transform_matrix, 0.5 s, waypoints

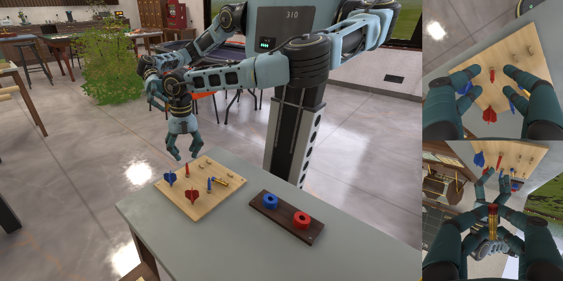R 450 -196 201, 25 90 -37, -94 14 -30, 8, tips 19 -11 131, 19 13 130, -19 12 130, -19 -12 130. L 492 -64 91, 0 0 -100, -87 50 0, 30, tips 19 22 131, 19 -24 131, -19 -24 131, -19 24 131. Base. Camera 828 403 487, -59 -61 -53, -71 70 -2
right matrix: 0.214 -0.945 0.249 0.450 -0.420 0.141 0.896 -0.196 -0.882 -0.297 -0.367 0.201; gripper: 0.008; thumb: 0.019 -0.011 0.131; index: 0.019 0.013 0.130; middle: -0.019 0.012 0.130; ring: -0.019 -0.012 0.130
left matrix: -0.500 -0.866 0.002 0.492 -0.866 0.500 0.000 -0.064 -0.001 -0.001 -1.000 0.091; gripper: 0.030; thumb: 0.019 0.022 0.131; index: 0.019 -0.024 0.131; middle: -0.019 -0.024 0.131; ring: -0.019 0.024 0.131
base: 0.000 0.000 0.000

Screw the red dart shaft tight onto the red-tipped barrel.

right matrix: 0.214 -0.945 0.249 0.450 -0.420 0.141 0.896 -0.196 -0.882 -0.296 -0.367 0.201; gripper: 0.000; thumb: 0.019 0.005 0.123; index: 0.019 -0.011 0.118; middle: -0.019 -0.011 0.118; ring: -0.019 0.011 0.118
left matrix: -0.500 -0.866 0.002 0.492 -0.866 0.500 0.000 -0.065 -0.001 -0.002 -1.000 0.069; gripper: 0.017; thumb: 0.019 0.016 0.131; index: 0.019 -0.016 0.130; middle: -0.019 -0.016 0.131; ring: -0.019 0.016 0.131
